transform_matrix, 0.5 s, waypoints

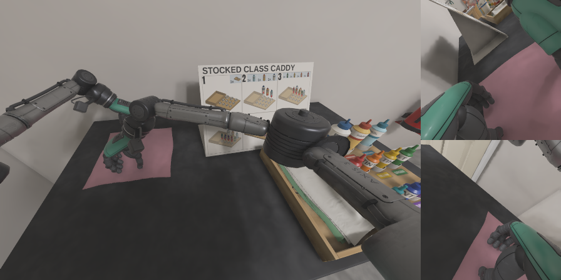R 478 191 21, 0 0 -100, -7 100 0, 45, tips 15 17 125, 21 77 125, 4 77 125, -13 77 122, -28 79 109. L 658 196 22, 0 -1 -100, -6 100 -1, 45, tips 15 -17 125, 21 -77 126, 4 -76 125, -12 -78 121, -27 -79 110. Base. Head -9 31. Camera 183 -13 400, 71 -13 -69, -15 -99 3
right matrix: -0.998 -0.068 0.003 0.478 -0.068 0.998 -0.001 0.191 -0.003 -0.001 -1.000 0.021; gripper: 0.045; thumb: 0.015 0.017 0.125; index: 0.021 0.077 0.125; middle: 0.004 0.077 0.125; ring: -0.013 0.077 0.122; little: -0.028 0.079 0.109
left matrix: -0.998 -0.062 0.005 0.658 -0.062 0.998 -0.013 0.196 -0.004 -0.013 -1.000 0.022; gripper: 0.045; thumb: 0.015 -0.017 0.125; index: 0.021 -0.077 0.126; middle: 0.004 -0.076 0.125; ring: -0.012 -0.078 0.121; little: -0.027 -0.079 0.110
base: 0.000 0.000 0.000
head: -0.152 0.549

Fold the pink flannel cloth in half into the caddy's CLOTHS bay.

right matrix: -0.998 -0.068 0.005 0.478 -0.068 0.998 0.000 0.191 -0.005 -0.001 -1.000 0.014; gripper: 0.044; thumb: 0.015 0.018 0.125; index: 0.021 0.076 0.125
left matrix: -0.998 -0.062 0.006 0.658 -0.062 0.998 -0.013 0.195 -0.006 -0.014 -1.000 0.014; little: -0.027 -0.079 0.109
